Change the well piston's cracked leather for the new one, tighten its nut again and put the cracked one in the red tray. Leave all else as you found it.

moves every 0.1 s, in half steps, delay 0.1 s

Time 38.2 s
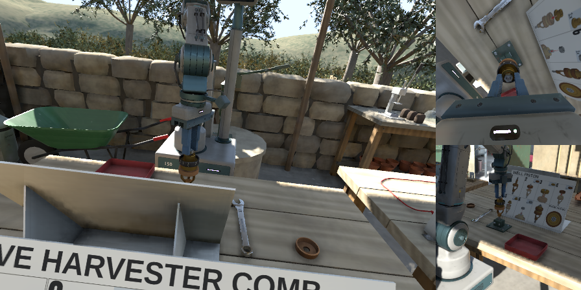C523 R486567389500600500442500419026e477476471

R500500500499620498500
R500500500499620498500
R500500500500620500500
R500500500502620499500
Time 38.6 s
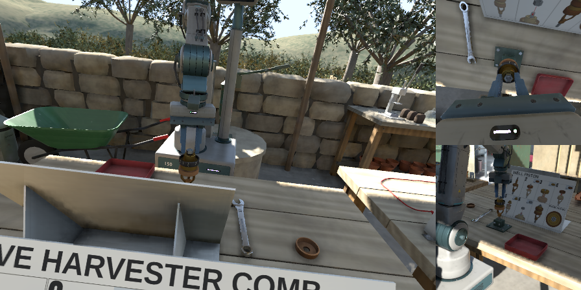C523 R486567389500600500400500503026e478476471

R500500500499618498500
R500500500499618498500
R499500503500620500500
R500500500500620500500
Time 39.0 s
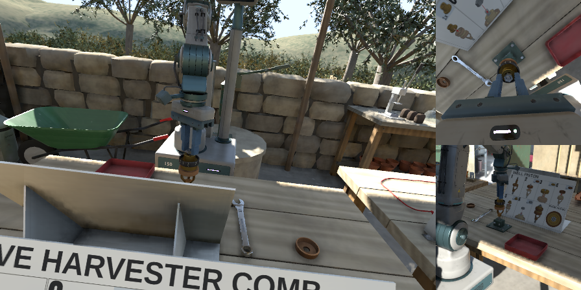C523 R486567389500600500430500571026e479476471

R500500500500620500500
R500498500499620498500
R500500500499620498500
R500500500500618500500
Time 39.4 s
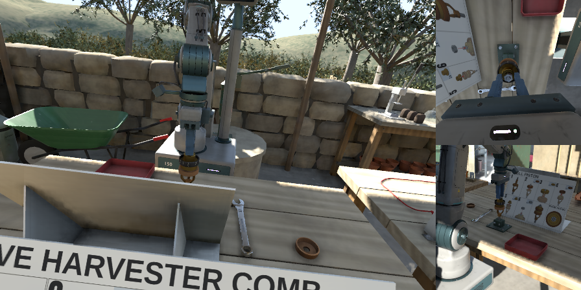C523 R486567389501600500521500598026e480476471

R500500500500618500500
R500500500500612500500
R500500500500572500500
R500500500500528500500
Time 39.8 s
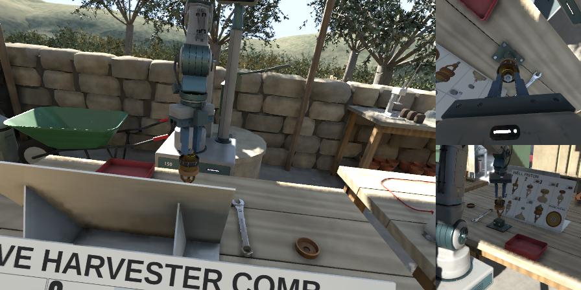C523 R486567389500600500581500559026e480476471

hold
hold
R500500500500498500474
hold
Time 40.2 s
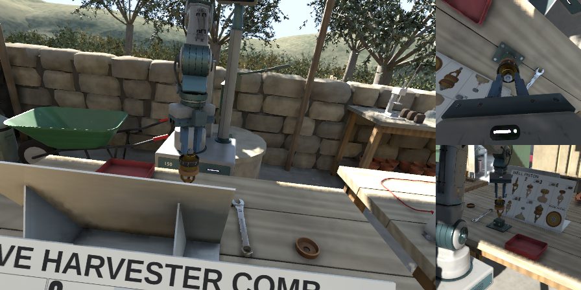C523 R486567389500600500582500557026e480476471

hold
hold
R500500500500492500500
R500500500500452500500
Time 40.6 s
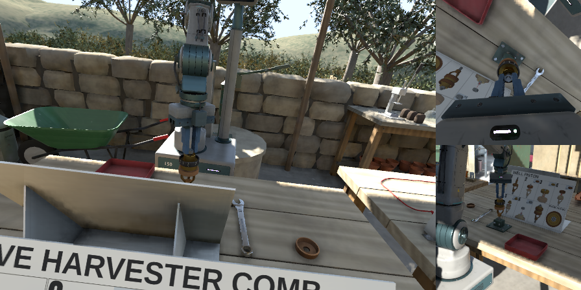C523 R486567389500600500581500559016e480476471

R500500500500408500500
R500500500500386500500
R500500500500382500500
R500500500500380500500
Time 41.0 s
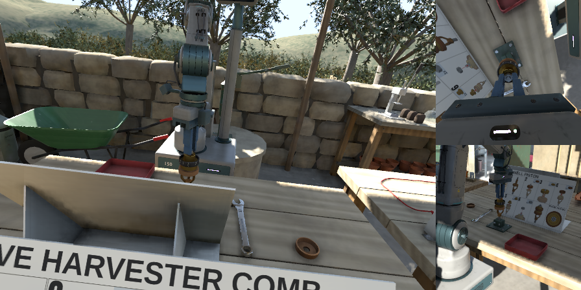C523 R486567389500600500519500598016e480476471

R500500500500380500500
R500500500500380500500
R500500500500380500500
R500500500500380500500
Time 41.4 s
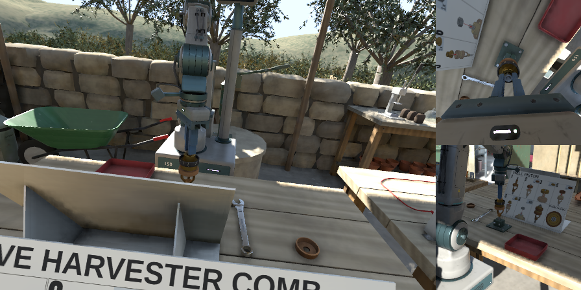C523 R486567389500600500445500584016e479476471

R500500500500380500500
R500500500499380503500
R500500500498382501500
R500500500500382500500
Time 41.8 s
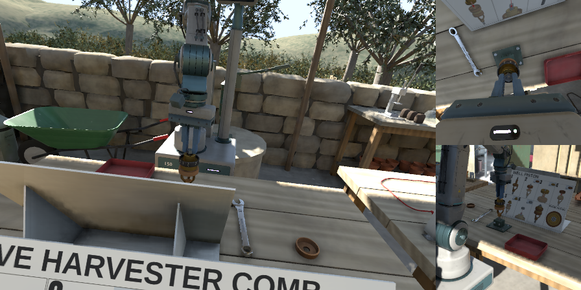C523 R486567389500600500400500501016e478476471

R500500500501380502500
R500500500501380502500
R502500499500380500500
R502500499500380500500
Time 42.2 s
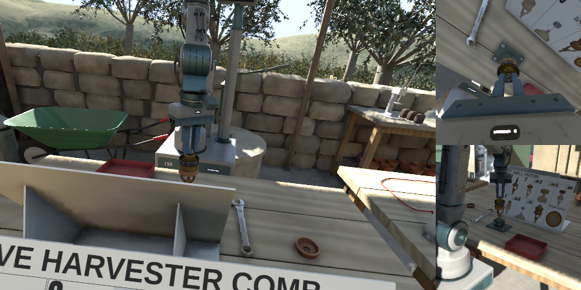C523 R486567389500600500435500424016e478476471

R502500499500380500500
R502500499500380500500
R502500499498380501500
R502500499498380501500
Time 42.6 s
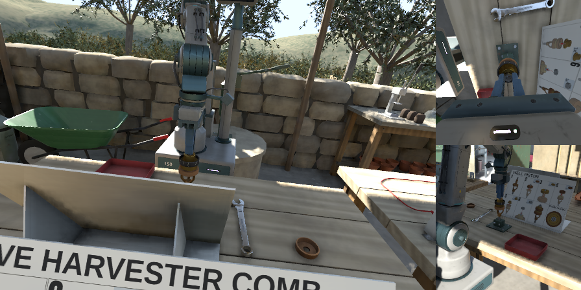C523 R486567389500600500516500401016e477476471

R502500499501380502500
R500500500500382500500
R500500500500390500500
R500500500500428500500
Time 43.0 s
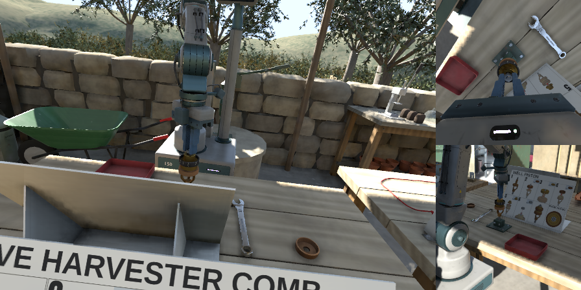C523 R486567389500600500585500447016e476476471

R500500500500472500514
R500500500500496500510
hold
hold
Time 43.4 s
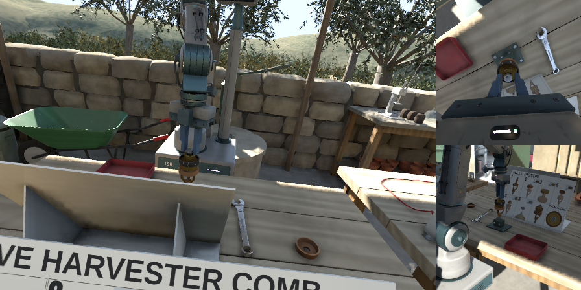C523 R486567389500600500591500458026e476476471

R500500500500508500500
R500500500500548500500
R500500500500592500500
R500498500500616500500
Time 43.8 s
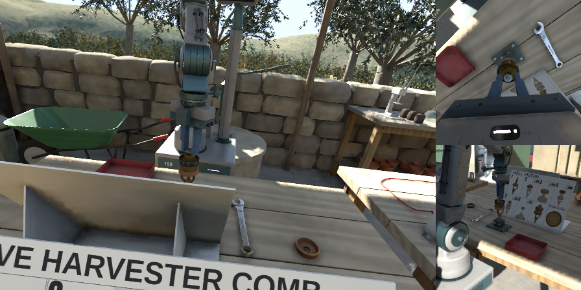C523 R486567389500600500572500430026e476476470

R501498502500620500500
R500500500500620500500
R500500500500620500500
R500500500499618498500
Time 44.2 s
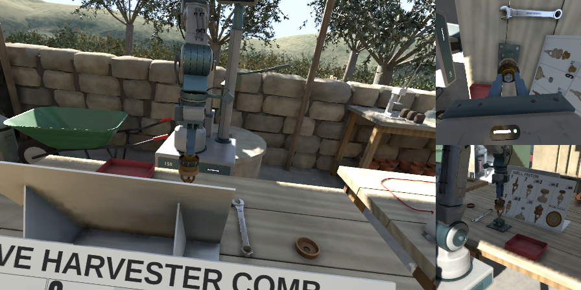C523 R486567389500600500492500400026e477476470

R500500500499618498500
R500500500500620500500
R500500500500620500500
R500500500500620500500
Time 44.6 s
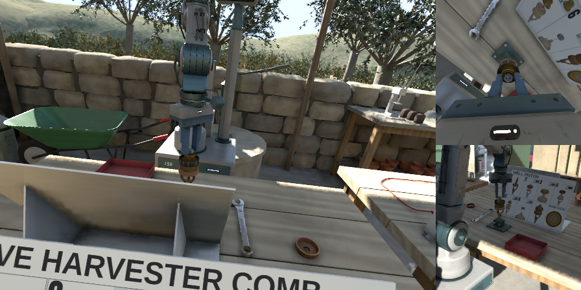C523 R486567389500600500426500433026e478476471

R500500500500620500500
R500500500500620500500
R500500500499620498500
R498500501499620498500
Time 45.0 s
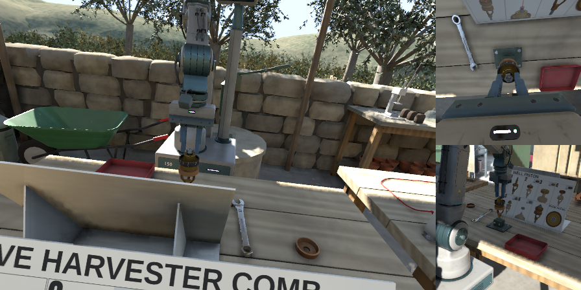C523 R486567389500600500403500525026e479476471

R500500500499618498500
R500500500500618500500
R501498502500620500500
R500500500500620500500
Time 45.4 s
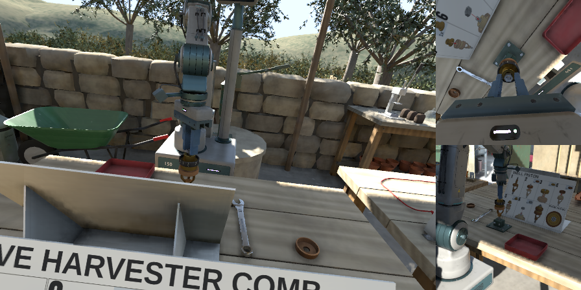C523 R486567389500600500447500585026e479476471

R500500500499620498500
R500500500499620498500
R500500500499620498500
R500500500500618500500
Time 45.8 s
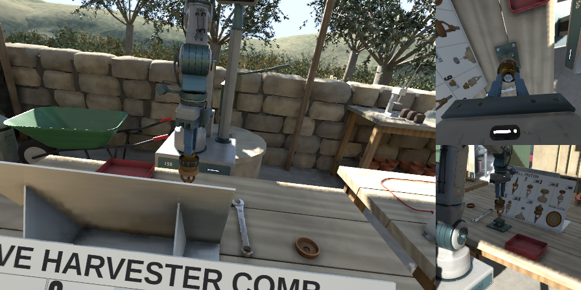C523 R486567389501600500531500595026e480476471

R500500500500610500500
R500500500500572500500
hold
hold
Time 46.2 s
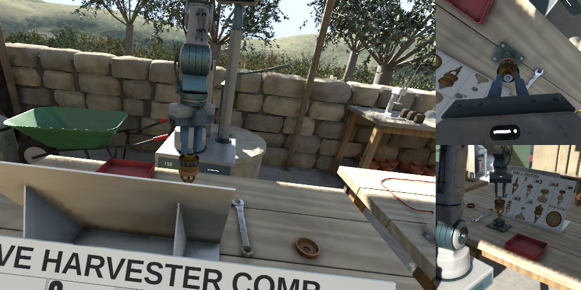C523 R486567389500600500582500557026e480476471

hold
R500500500500500500474
hold
hold
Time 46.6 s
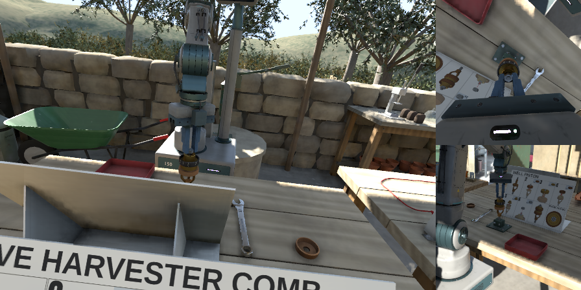C523 R486567389500600500582500557016e480476471

hold
R500500500500476500500
R500498500500432500500
R500498500500400500500
R500498500500390500500
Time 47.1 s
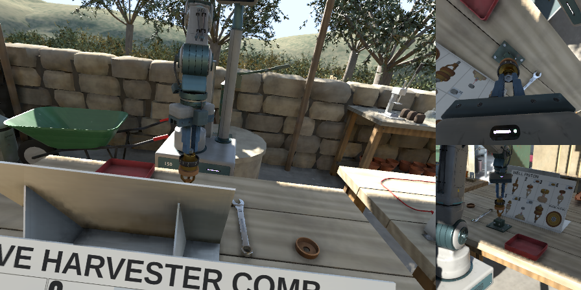C523 R486567389500600500568500574016e480476471

R500498500500388500500
R500498500501388502500
R500498500501388502500
R500498500500388500500
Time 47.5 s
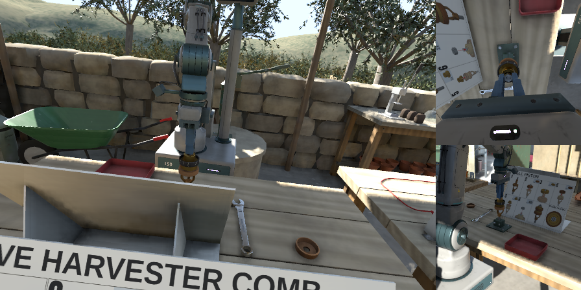C523 R486567389500600500483500599016e479476471

R500498500500388500500
R500498500500388500500
R500498500500388500500
R500498500500388500500
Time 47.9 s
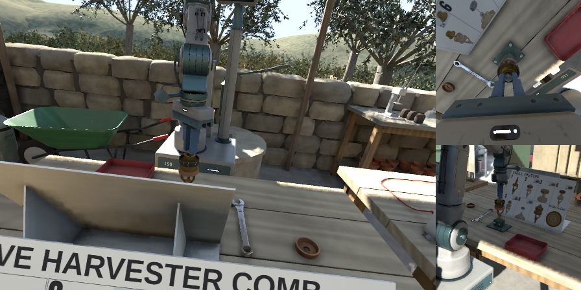C523 R486567389500600500422500563016e479476471

R500498500501388502500
R500498500499388503500
R500498500500388500500
R500500500500388500500
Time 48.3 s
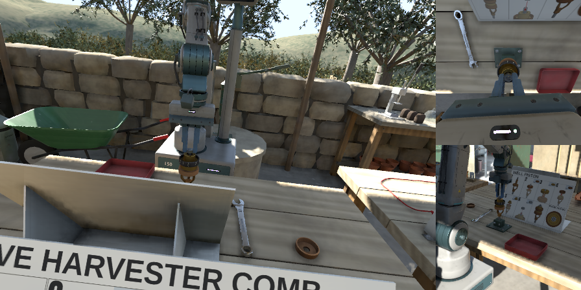C523 R486567389500600500403500477016e478476471

R500500500500388500500
R502500499500388500500
R502500499499388503500
R502500499498388501500
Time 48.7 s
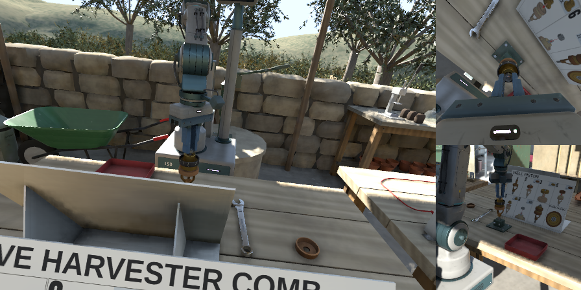C523 R486567389500600500451500413016e477476471

R502500499500388500500
R502500499500388500500
R502500499500388500500
R502500499500388500500
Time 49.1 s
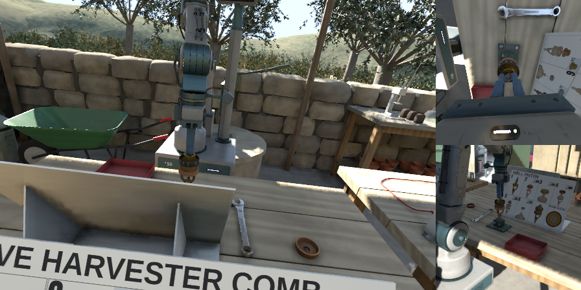C523 R486567389500600500530500404016e477476471

R500498500500412500500
R500498500500456500500
R500496500
R500496500
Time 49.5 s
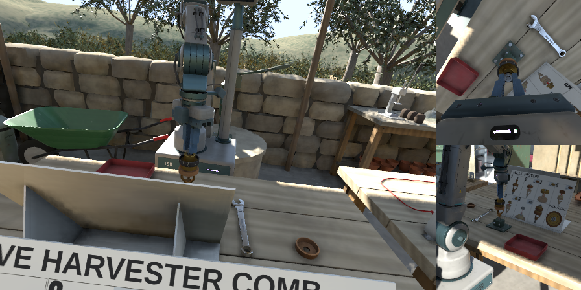C523 R486566389500600500572500431016e476476471

R500496500
hold
hold
hold
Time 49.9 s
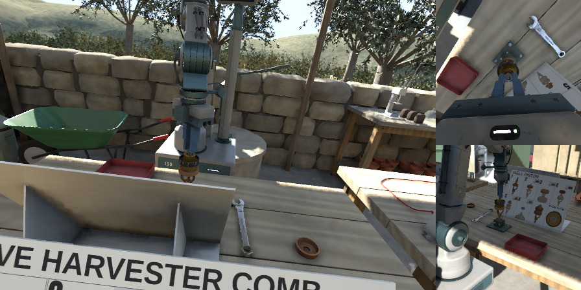C523 R486566389500600500572500430016e476476471

R500490500
R501480502500504500500
R503472512500520500500
R507470523500540500500
R512480541500566500500
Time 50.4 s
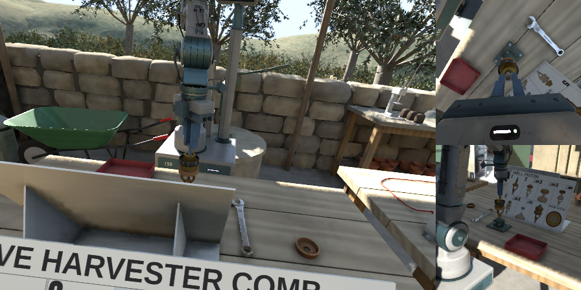C523 R487561391500600500564500424016e477475475

R517492555500586500500
R520500561500598500500
R518502557502602499500
R515508554501604497500
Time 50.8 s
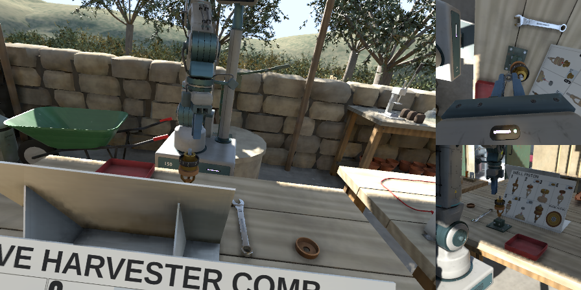C523 R490560400499600499516499401016e479474484

R515514550501604497500
R514522546500604500500
R511534539502604499500
R509546529502604499500
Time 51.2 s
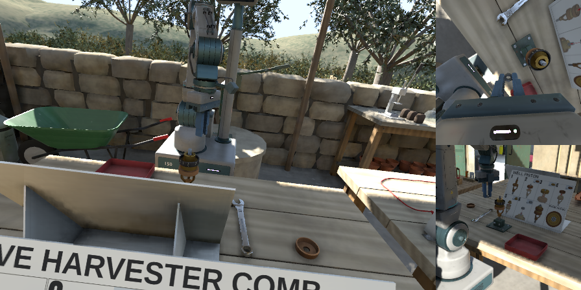C523 R493563411500600500444500417016e480474493

R506556521500604500500
R504570511500602500500
R502582506499594498500
R500594500499560498500
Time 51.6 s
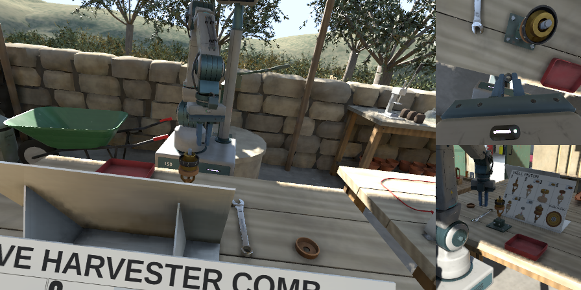C523 R494577416499600501401500487016e480474489

R499602498500524500500
R499602498
R500594500
R501572502
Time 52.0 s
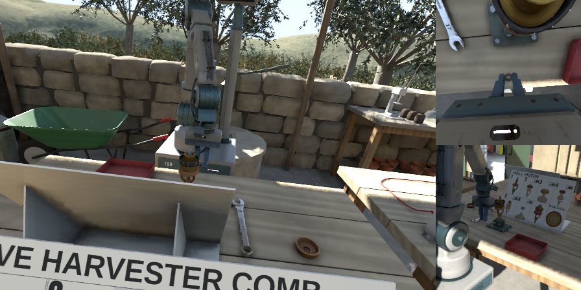C523 R494598416500600501400500506016e478476472

R500552500
R500538500e489510461
R500528500
R500518500
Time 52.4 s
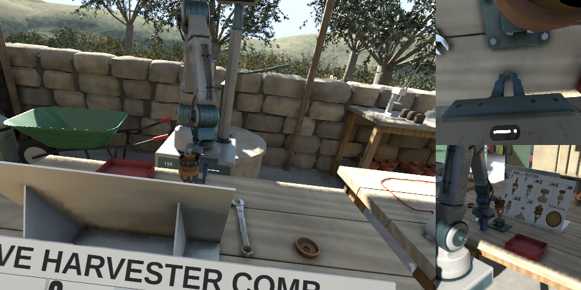C523 R494609416500600501400500505016e476478463

R500510500
hold
R498502501500500500515
R500502500500500500514
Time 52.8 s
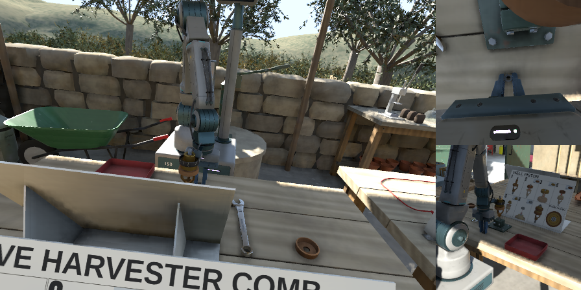C523 R494610416500600500400500505019e476479462

hold
hold
hold
hold
R500488500
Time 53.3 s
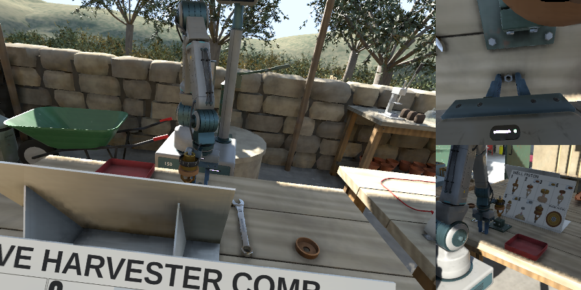C523 R494611416500600500400500505030e476479461

R500472500500500500518
R498448501
R500428500
R501408502
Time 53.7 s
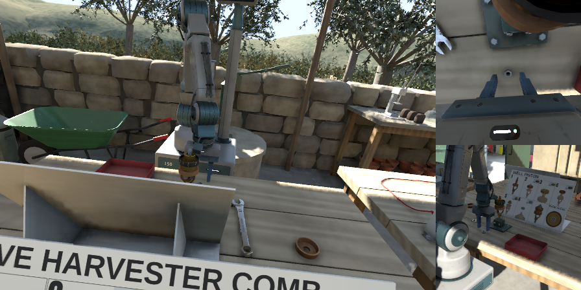C523 R494601416500600500400500505048e477476471

R500396500
R500390500
R500392500
R498396494
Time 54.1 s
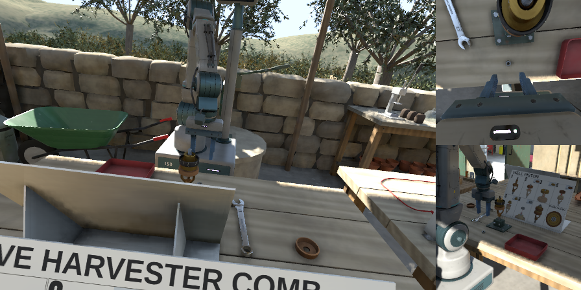C523 R494581416500600500400500505048e480474486

R493402483
R487424462
R482450443
R474478422
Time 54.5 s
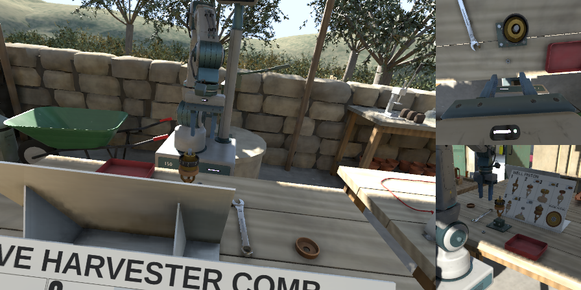C523 R493563411500600500400500505048e481474493

R469496411
R473506420
R482506438
R489504461
